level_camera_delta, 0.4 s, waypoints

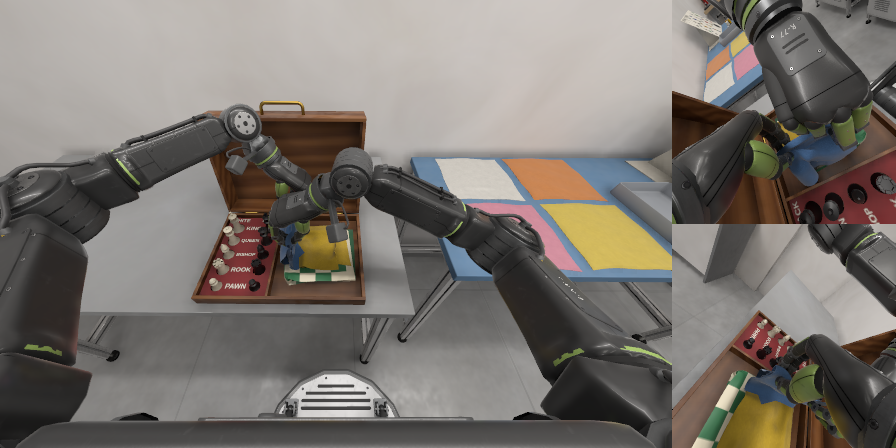R -101 402 304, -12 99 9, -99 -12 1, 1, tips 15 41 123, 22 56 124, 5 57 124, -10 43 56, -22 42 51. L -104 402 394, -13 99 -7, -99 -13 0, 1, tips 17 -41 123, 23 -58 125, 6 -56 124, -10 -43 56, -22 -42 51. Base. Head 0 49. Camera 530, 0 75 66, 100 0 0

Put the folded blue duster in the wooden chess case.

R572546500500500512499t503519491i499492497m500489495r500500500l501499501 L571545502501500512499t500480491i499512496m500509496r500500500l500500500 B500500500
